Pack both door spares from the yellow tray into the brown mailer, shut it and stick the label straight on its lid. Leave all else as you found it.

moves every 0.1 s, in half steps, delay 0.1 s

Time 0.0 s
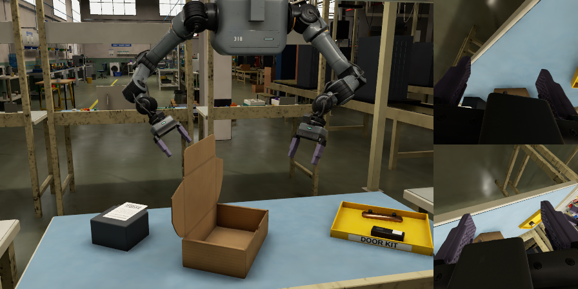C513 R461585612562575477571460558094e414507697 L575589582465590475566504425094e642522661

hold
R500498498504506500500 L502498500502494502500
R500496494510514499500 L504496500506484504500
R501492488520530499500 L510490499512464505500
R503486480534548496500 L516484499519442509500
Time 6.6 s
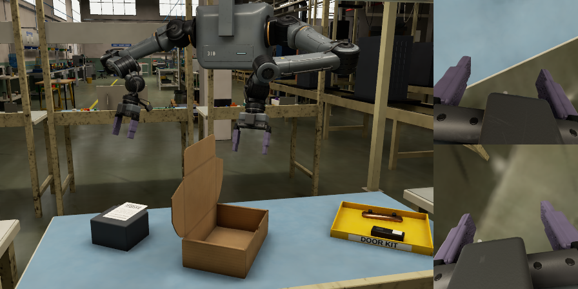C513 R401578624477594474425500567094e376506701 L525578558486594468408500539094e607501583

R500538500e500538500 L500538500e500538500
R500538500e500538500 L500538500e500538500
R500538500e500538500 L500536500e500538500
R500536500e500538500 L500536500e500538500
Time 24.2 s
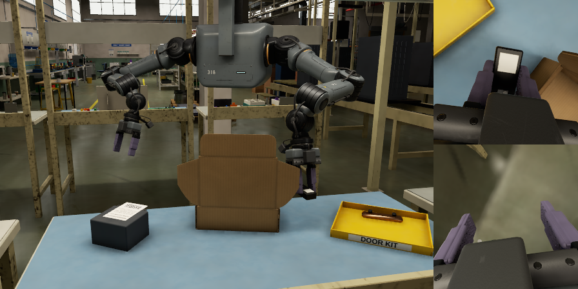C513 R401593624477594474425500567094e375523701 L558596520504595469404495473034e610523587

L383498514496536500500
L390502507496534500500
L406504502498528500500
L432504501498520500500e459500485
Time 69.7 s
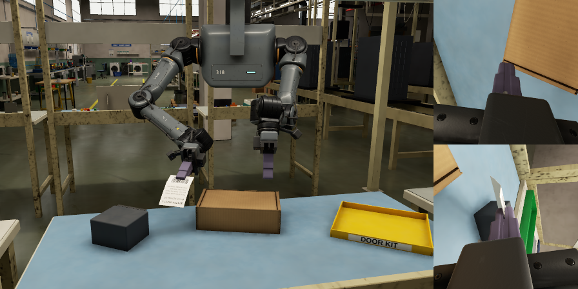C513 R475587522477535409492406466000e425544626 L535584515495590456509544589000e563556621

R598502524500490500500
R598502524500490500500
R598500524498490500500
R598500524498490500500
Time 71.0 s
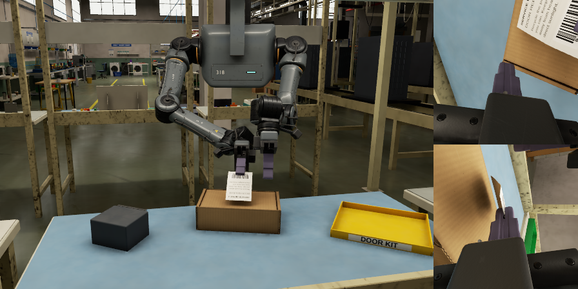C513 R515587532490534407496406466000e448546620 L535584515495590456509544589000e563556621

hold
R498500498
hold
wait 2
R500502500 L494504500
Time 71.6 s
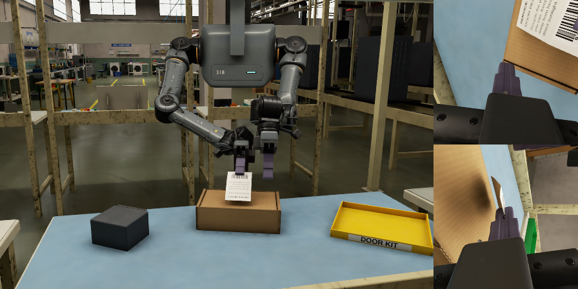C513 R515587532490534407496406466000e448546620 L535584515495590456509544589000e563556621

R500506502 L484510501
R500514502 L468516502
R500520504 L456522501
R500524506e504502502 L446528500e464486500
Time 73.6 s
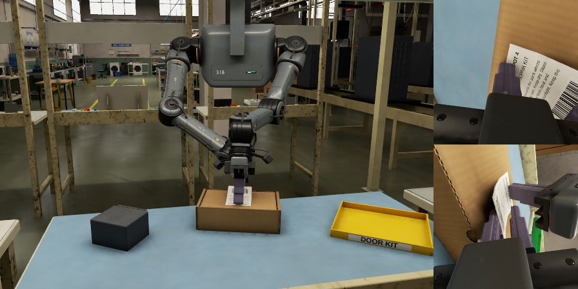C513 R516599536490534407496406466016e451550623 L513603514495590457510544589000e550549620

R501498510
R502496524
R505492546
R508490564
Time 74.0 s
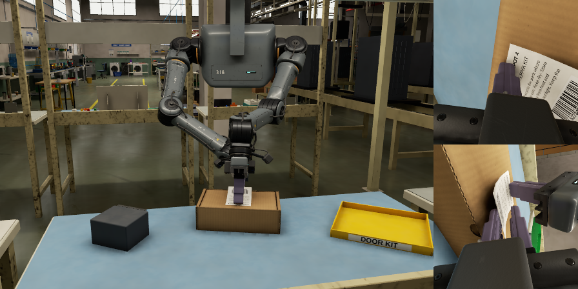C513 R516597543490534407496406466016e451549623 L513603514495590457510544589000e550549620

R509496574 L500504500
R507508572
R506530554
R504550530
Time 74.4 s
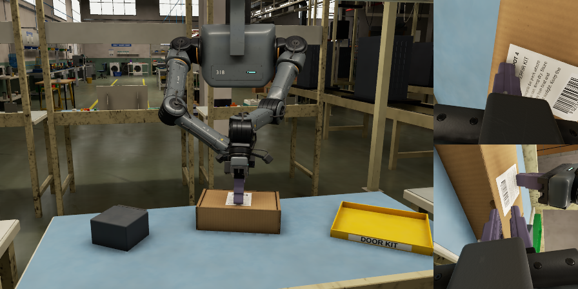C513 R518602556490534407496406466016e454550623 L513603514495590457510544589000e550549620

R500558504e512524523
R499556484e505518520 L500504504
R496540470 L501504512502500500500
R496524470 L501506522506500500500
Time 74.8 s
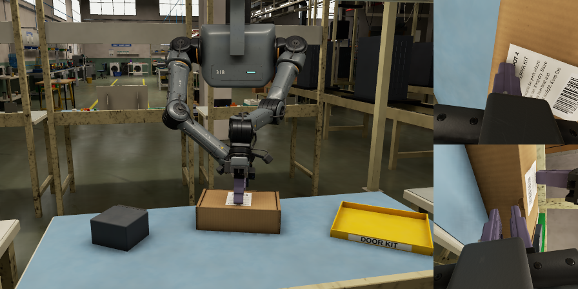C513 R517612552489534407496406466016e456554628 L513603515495590457510543590000e550550621

R496510476 L504506534508500499500
R497504484 L505506542508500499500
R497502490 L505508548508500499500
L505508548510500499500
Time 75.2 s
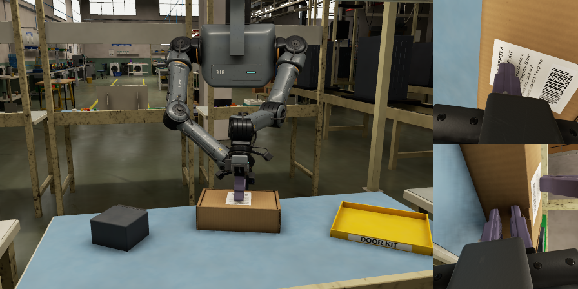C513 R517613549490534407496406466016e456555628 L514604524496592461510539592000e553555625

L505508550510500499500
L505508552510500499500
L505508548510500499500
L505506538508498499500
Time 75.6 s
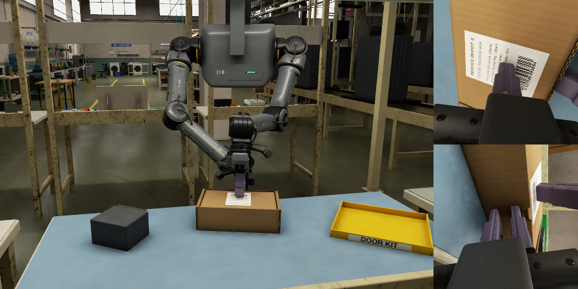C513 R517613549490534407496406466016e456555628 L515604533496594466510534593000e557560630

L504506528508498499500
L503506520
L501506512504500500500
hold
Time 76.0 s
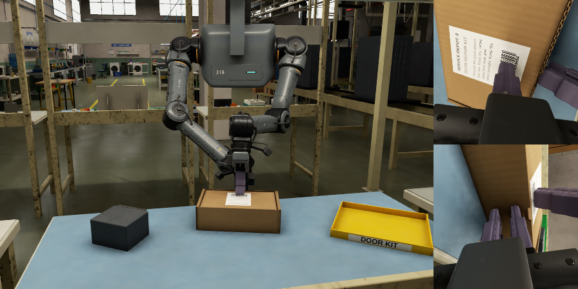C513 R517613549490534407496406466016e456555628 L516604536496595468510532594000e558561631

hold
R503500508 L501496508502500500540
R501498520500500500540 L503486512502500500540
R496494536 L515468517502500500540
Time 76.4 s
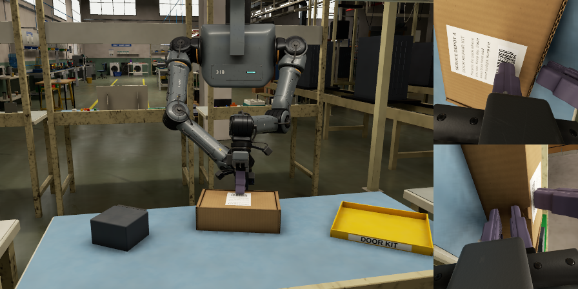C513 R517612552490534407496406466016e456555628 L516602538496595469510531595005e559561631

R487486545 L526454522500500500540
R481482541 L530460526500500500540
R478482534 L530470526502500500530
R482482529500500500500e476524530 L528472522
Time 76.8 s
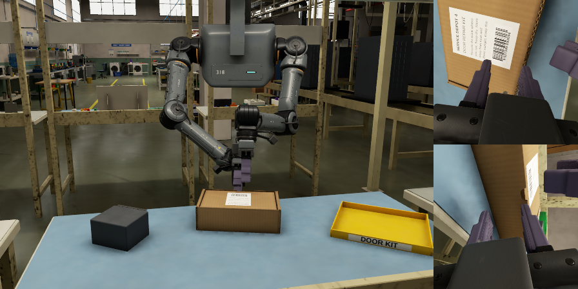C513 R513608561490535407497406466056e452554627 L523594544496595469510531595056e569564631

R478482528e467554574 L530472522
R466480532e459554583 L536474528
R452466539e450546590 L549466537e562504500
R445454540e446538592 L557458538
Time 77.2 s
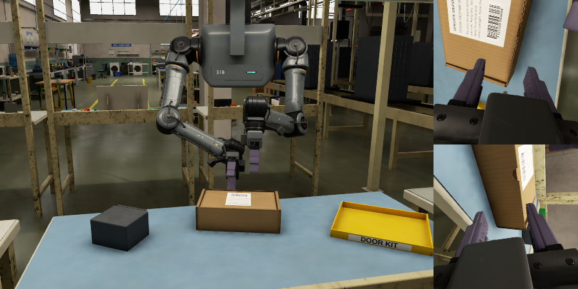C513 R505602569490535407496406465056e443564644 L532586551496595469510531595056e580565632

R454464531e458522569 L546466531
R471478518e477510540 L529482520
R486490507 L513492507
hold
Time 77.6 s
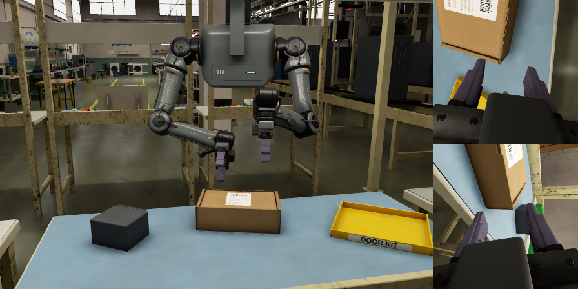C513 R499598572490535407496406465056e436567654 L538582555496595469510531595056e588565633

hold
R500500500
hold
hold
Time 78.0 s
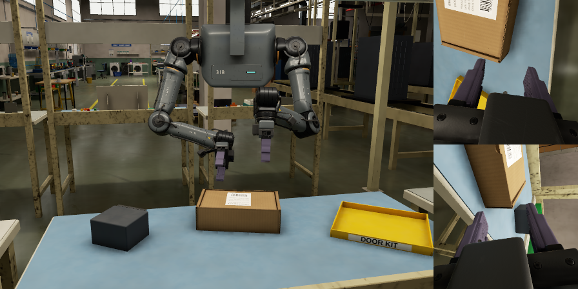C513 R499598572490535407496406466056e436567654 L538582555496595470510531595056e588565633

hold
hold
hold
hold
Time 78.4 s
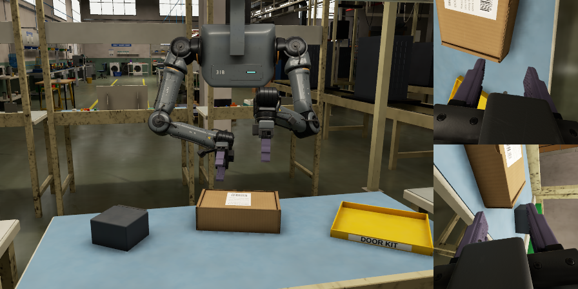C513 R499598572490535407496406466056e436567654 L538582554496595470510531595056e588565633

done
